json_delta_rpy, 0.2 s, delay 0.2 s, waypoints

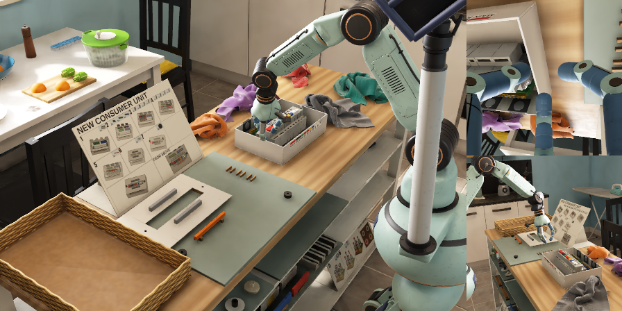R 519 -13 140, 12 -24 -96, 65 75 -11, 32, tips 0 -24 146, 21 12 146, -21 12 147. Base. Camera -331 1342 1074, 49 -68 -54, -81 -59 0

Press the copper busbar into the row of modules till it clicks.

{"arm": {"position": {"x": -18.2, "y": 117.1, "z": 0.2}, "rotation": {"roll": 7.3, "pitch": -5.1, "yaw": -14.1}, "thumb": {"thumb_x": 0.0, "thumb_y": 0.1, "thumb_z": -0.3}, "index": {"index_x": -0.2, "index_y": 0.0, "index_z": 0.0}, "middle": {"middle_x": -0.5, "middle_y": 0.4, "middle_z": 0.1}}, "base": {"forward": 0.0, "left": -0.1, "turn_left": 0.0}}
